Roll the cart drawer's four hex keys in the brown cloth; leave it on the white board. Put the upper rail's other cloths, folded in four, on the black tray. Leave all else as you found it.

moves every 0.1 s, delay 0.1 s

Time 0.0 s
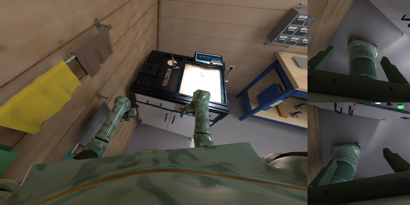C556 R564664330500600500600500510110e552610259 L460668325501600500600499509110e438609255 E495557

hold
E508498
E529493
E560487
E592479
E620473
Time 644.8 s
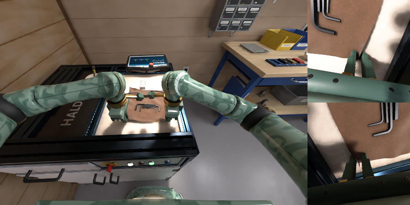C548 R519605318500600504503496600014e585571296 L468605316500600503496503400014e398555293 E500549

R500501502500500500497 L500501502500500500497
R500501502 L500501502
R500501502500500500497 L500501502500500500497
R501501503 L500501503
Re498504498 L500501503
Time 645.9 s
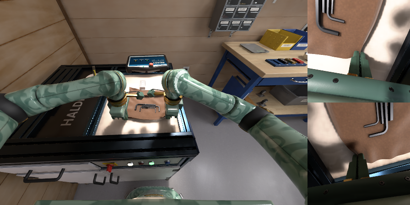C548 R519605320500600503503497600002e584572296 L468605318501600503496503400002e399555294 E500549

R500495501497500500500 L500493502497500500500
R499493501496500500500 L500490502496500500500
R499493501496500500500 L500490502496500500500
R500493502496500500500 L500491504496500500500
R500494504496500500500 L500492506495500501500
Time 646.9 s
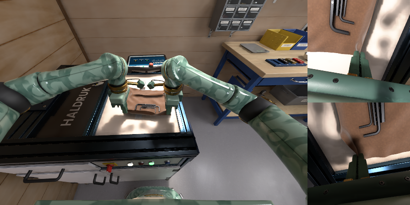C548 R519600323500599489503511599002e582564299 L468597323500599489496489401002e403548297 E500549

R500498505497500500500 L500497507496500500500
R500497505496500501500e498492503 L500497507497500500500
R500497505496500501500e498490504 L501497508497500500500
R500499505496500500500 L501498509496500500500
R500500506496500500500 L500500509496500500500
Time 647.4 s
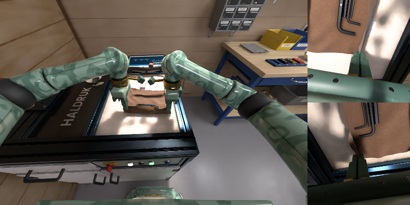C548 R519599326499598482503518598002e581561301 L468596328500599483496483402002e406547299 E500549

R501500506496500500500 L500501510496500500500
R500500506496500500500 L500501510496500500500
R500501506496500500500 L500503508496500500500
R500502505496500500500 L500504507496500501500
R500503505496500500500 L501505507496500501500
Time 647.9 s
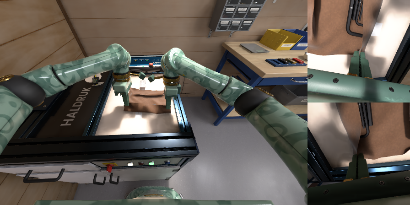C548 R519599330499597474503526597002e577559303 L468597333500597475496475403002e412546302 E500549

R501503504496500500500 L500505507496500500500
R500503503496500500500 L500506505495500500500
R500504502496500501500 L500507503496500500500
R500505501495500501500e496497502 L500507502496500500500
R500504501496500500500e496495502 L500506502496500500500
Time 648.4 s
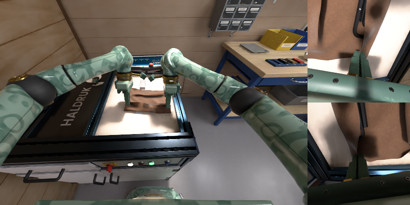C548 R519601332499594466503534594002e574559303 L469600336499594466496466406002e418548304 E500549

Re497497501
hold
R500500499500500500500
hold
L500500500
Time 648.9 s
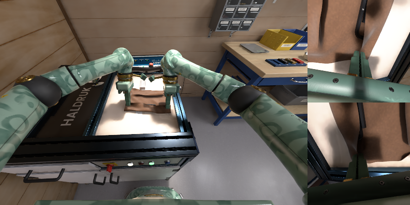C548 R519602333499593463503537593002e573557304 L469602337499593463496463407002e420549304 E500549

R500499499500500500507
R500500501505500500500
R501500503510500500507
R501500503513501500500
R500501504514500499504
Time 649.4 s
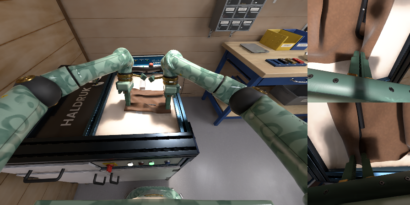C548 R519603333499595470503530595014e575559303 L469602337499593463496463407002e420549304 E500549

R500501505512500499500
R500500505510500500504
R500499505509500500500
R500498505509500500500
R500495503507500500500
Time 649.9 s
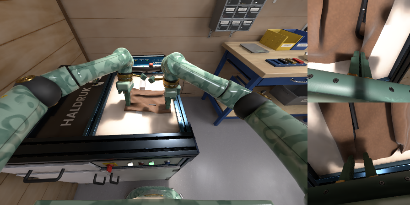C548 R519603336500600491503509600022e578562301 L469602337499593463496463407002e420549304 E500549

R499490499504500500504
R498487497502500500500
R498487497502500500500
R498491494
R497497489
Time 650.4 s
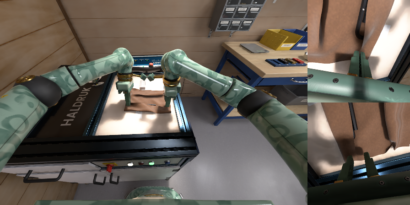C548 R518598336500600500503500600026e580559302 L469602337499593463496463407002e420549304 E500549

R496500486
R496501486499500500503e501503499
R496501487
R496501487
R498500490
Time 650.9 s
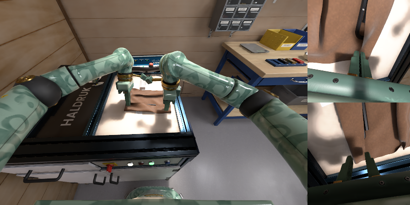C548 R516598330500600500504500600029e581559301 L469602337499593463496463407002e420549304 E500549

hold
R500500499
hold
L500500499500500500507
L500500501504500500500
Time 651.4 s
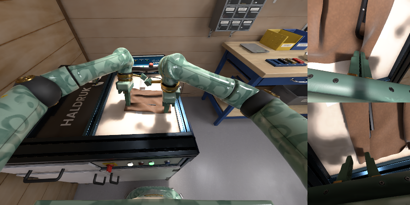C548 R516598327500600499504501600029e582559301 L469602337499593463496463407002e420549304 E500549

L500500503510500500506
L500500504513499500500e486508494
L500501503514500500504
L500501504512500500500
L500500505510500499504
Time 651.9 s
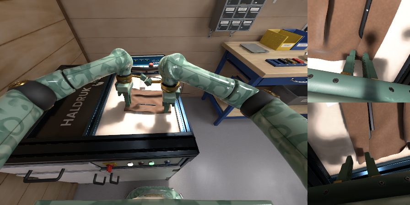C548 R516598327499600499503501600029e582559301 L469602339499598480497480402017e414551302 E500549

L501499506509500499500
L500498505509500500500
L500494502507500500500
L501489498504500500504
L501487497502500500500
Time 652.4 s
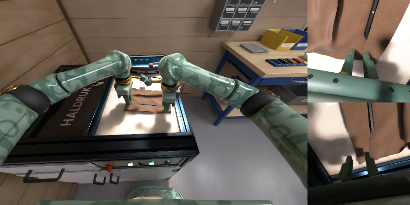C548 R516598327500600499503501600029e582559301 L469602341500600496497496400021e410553300 E500549

L501487497502500500500
L501491494
L501497489
L501500487
L501501488500500500503
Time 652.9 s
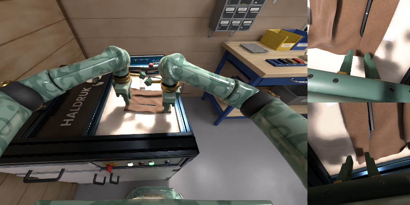C548 R516598327500600499503501600029e582559301 L469596338500600500497500400025e408550300 E500549

L502501488
L502501488
L501500488
L501500488
L501500492
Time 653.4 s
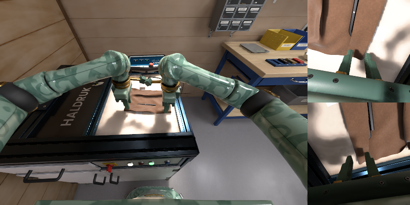C548 R516598327500600499503501600029e582559301 L470597333500600500497500400028e406550299 E500549

hold
L500500499
hold
hold
R500502500 L500502499
R499505501 L500505500
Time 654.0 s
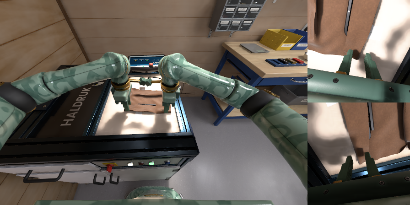C548 R516598327500600499503501600029e582559301 L470597330500600500497500400028e405550298 E500549

R499507501 L500507500
R499508500 L501508500
R500507500 L501507500
R500505500 L500505500
R500504500 L499504500
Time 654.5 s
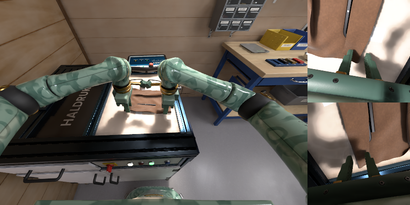C548 R515602328500600499503501600029e581562301 L470601330500600500497500400028e406552298 E500549

R500504499 L499505499
R500504499 L500505499
R500504500 L500504500
R500503500 L500502500
hold
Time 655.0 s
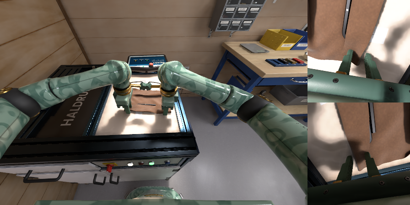C548 R515604328500600499503501600029e581564300 L470604330500600500497500400028e405554297 E500549

L501500499
hold
hold
hold
R500499500501500500495 L499499500500500500495
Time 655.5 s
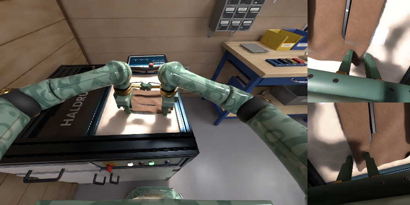C548 R515605328500600499503501600029e581564300 L470604330500600500497500400028e406554297 E500549

R500499500501500500490 L500499500500500500490
R500500500 L500499501
R500500501500500500495 L500500501500500500496
hold
R500499501 L500499500500500500497
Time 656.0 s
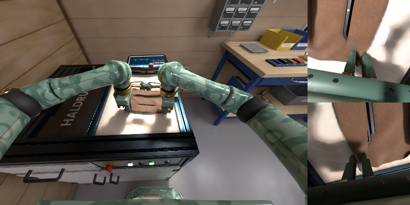C548 R515605328500600500504500600014e581564300 L470604331500600500497500400014e406554298 E500549

R500499500500500500497 L500499500
R500500500 L500500500500500500497
L500500500
L500499500500500500503
hold
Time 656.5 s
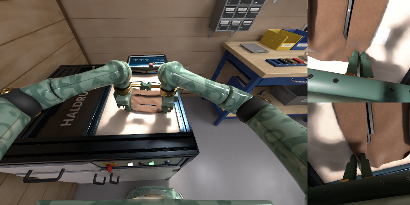C548 R515605329500600500503500600011e581564300 L470604331500600500497500400008e406554298 E500549

hold
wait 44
R500499500500500500497 L500500500500500500497
L500500500500500500507
hold
R500500500
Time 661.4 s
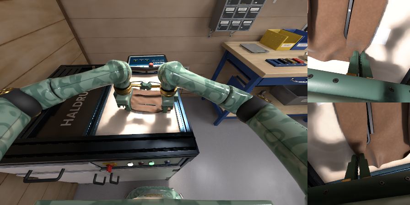C548 R515605329500600500503500600006e581564300 L470604331500600500497500400007e406554298 E500549

R500500500500500500497 L500499500500500500497
hold
R501499500500500500505 L500500500500500500505
hold
R500500500 L500499500500500500497
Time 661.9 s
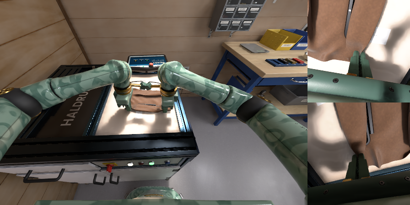C548 R516605329500600500503500600004e581564300 L470604331500600500497500400004e406554298 E500549

R500500500500500500495
hold
R500499500
hold
hold
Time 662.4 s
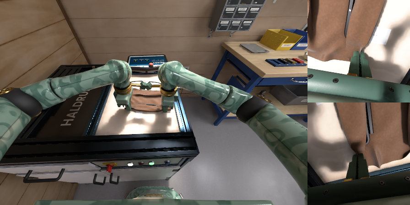C548 R516605329500600500503500600002e580564300 L470604332500600499497499400002e406554298 E500549

hold
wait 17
R500498500 L501498500
R500496500 L501496500
R500495500 L500496501
R500495500 L500496501
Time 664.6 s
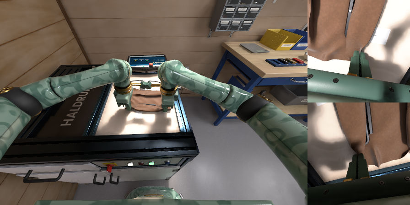C548 R516604330500600500503500600002e580564300 L470603332500600499497499400002e406553298 E500549

R500496500 L500495500
R500496500 L500495500
R500495500e498500501 L500495501
R500495501 L500495502
R500495502 L500495502
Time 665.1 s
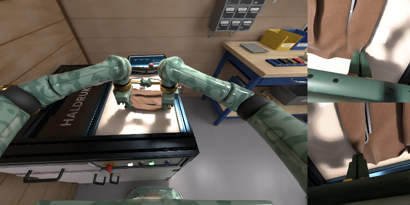C548 R515601330500600500503500600002e580562301 L470601332500600499497499400002e406552298 E500549

R500494502 L500495502
R500494502 L500495501
R500495502 L500495501
R500495502 L500496502
R501495503 L500496503
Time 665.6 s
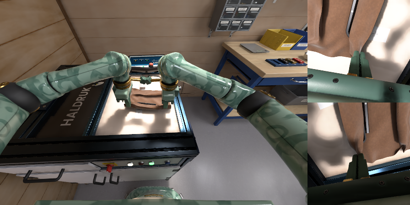C548 R516599331500600500503501600002e580560301 L470598334500600499497499400002e407550299 E500549

R501496504 L501496504
R500496504 L501496504501500500500
R500496504 L500496503
R500496503 L499496503
R500496504 L500496503
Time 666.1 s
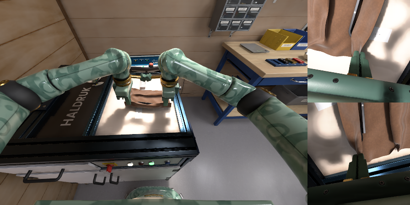C548 R516597334500600499503501600002e579559302 L470597336500600500497500400002e408549300 E500549

R500497504 L500497504
R500498504 L500498504e503503501
R500498504 L500498504
R500498504 L500498504
R500497504 L501497504
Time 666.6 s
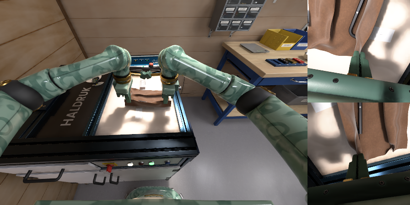C548 R516595336500600499503501600002e578557303 L470595338500600500497500400002e409549300 E500549

hold
L500499500
R500500500
hold
hold
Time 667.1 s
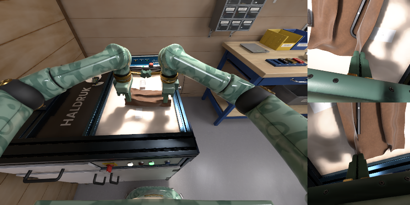C548 R516595337500600499503501600002e578557303 L471595339500600500497500400002e410549300 E500549

R500499501499500500500 L500500501499500500500
R500499503498500500500 L500500503497500500500
R500499504498500500500 L500499504497500500500
R500499504498500500500 L500499504498500500500
R500499503497500500500 L501499503498500500500
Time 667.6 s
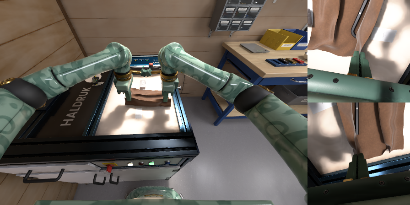C548 R516595339500600496503504600002e576556303 L470595341500600496497496400002e411548301 E500549

R500500503497500500500 L501499503497500500500
R501500504498500500500 L500500503497500500500
R501499504498500500500 L500500503497500500500
R500500504497500500500 L500500503497500500500
R500501503496500500500 L500500503496500500500
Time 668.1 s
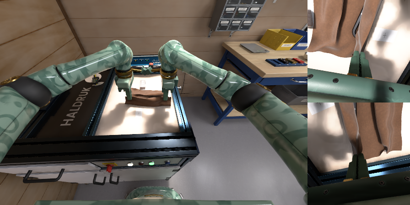C548 R516595341500600491504509600002e574555304 L471595343500600491496491401002e414548302 E500549

R500501503495500500500 L500501503496500500500
R500501504495500500500 L500501503496500500500
R500501504496500500500 L500501503496500501500
R500502503496500500500 L500501503496500501500
R500502503496500500500 L501501503496500500500
